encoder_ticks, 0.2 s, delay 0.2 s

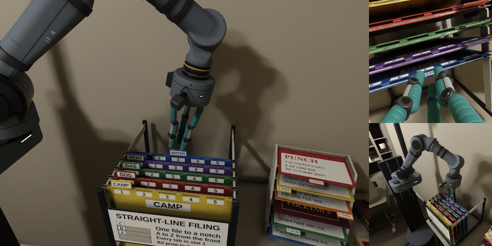R joints -9 -21 39 90 -13 74 -115, 504 226 308, -23 0 -97, -85 -49 20, 22. Torso joints 878. Camera 611 -329 674, -14 87 -47, 99 15 -2
1949,1812,2494,3074,1899,2887,742,22,878

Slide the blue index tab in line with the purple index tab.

1949,1813,2497,3070,1900,2882,743,22,878
